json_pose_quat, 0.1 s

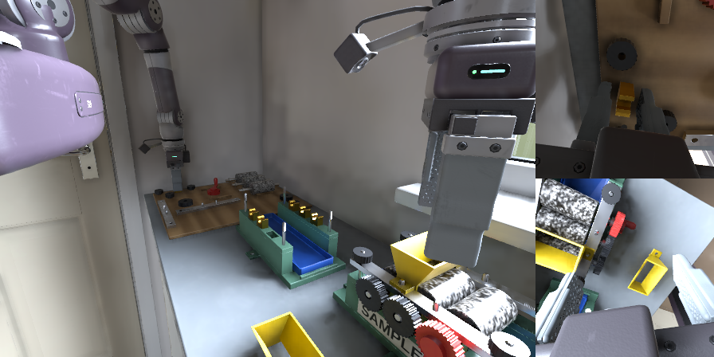R 401 -302 212, 0 0 -100, -81 -58 0, 94. L 307 469 30, 0 0 -100, -16 -99 0, 28. Base. Camera 177 -414 304, 45 85 -28, 88 -47 0
{"right": {"position": [0.401, -0.302, 0.212], "rotation": [0.001, -0.890, 0.456, 0.000], "gripper": 0.094}, "left": {"position": [0.307, 0.469, 0.030], "rotation": [0.002, 0.997, -0.083, 0.000], "gripper": 0.028}, "base": [0.000, 0.000, 0.000]}

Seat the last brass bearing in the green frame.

{"left": {"gripper": 0.000}}
